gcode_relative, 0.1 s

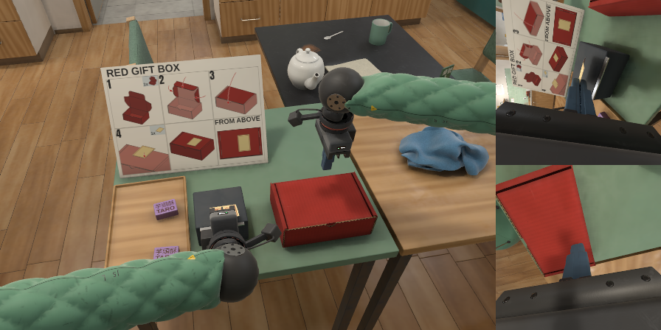R 847 -106 940, 3 0 -100, 100 -8 3, 0. L 750 158 935, 88 -5 -47, -47 3 -88, 0. Base. Camera 267 191 1566, 70 -13 -71, -20 -98 -2

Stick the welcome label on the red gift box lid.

T2 G91 G1 X3.2 Y-22.4 Z0.2 A0.0 B0.0 C0.0 S0.0
